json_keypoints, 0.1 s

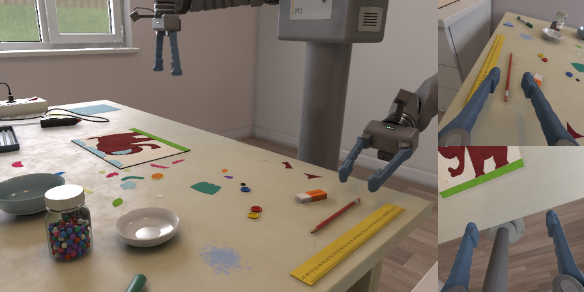R 516 -186 194, 0 0 -100, 0 -100 0, 124. L 435 486 54, 91 21 -36, 24 -97 3, 41. Camera 995 874 314, -51 -80 -31, -85 53 1
{"right": {"points": [516.1, -185.8, 314.0, 516.2, -113.7, 194.0, 516.1, -257.7, 193.9]}, "left": {"points": [326.0, 461.1, 96.9, 442.4, 457.0, 55.1, 428.1, 515.9, 53.4]}}

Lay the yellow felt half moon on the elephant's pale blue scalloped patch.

{"right": {"points": [516.1, -185.9, 313.9, 516.2, -113.8, 194.0, 516.1, -257.8, 193.9]}, "left": {"points": [325.2, 461.9, 94.2, 441.9, 458.2, 53.1, 428.0, 517.3, 53.3]}}
